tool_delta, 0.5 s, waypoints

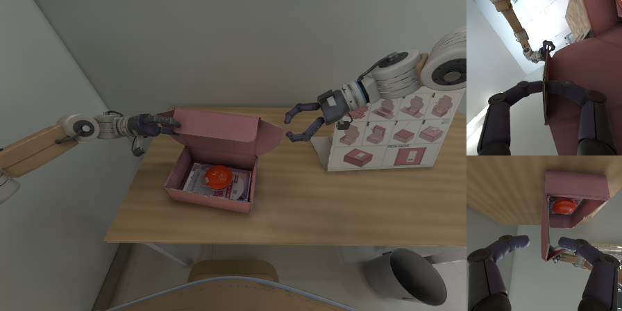R 146 291 349, -74 67 12, -15 2 -99, 40, tips 0 -29 130, 0 28 130. L -141 278 346, 98 -12 -13, 17 86 49, 0, tips 0 9 129, 0 -6 131. Base. Head 0 49. Camera 503, 0 76 65, 100 0 0

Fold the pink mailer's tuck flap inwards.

R500500500500500500501t500500500i500501500 L487466492495494427546t500518500i500470497 B500500500 E500500
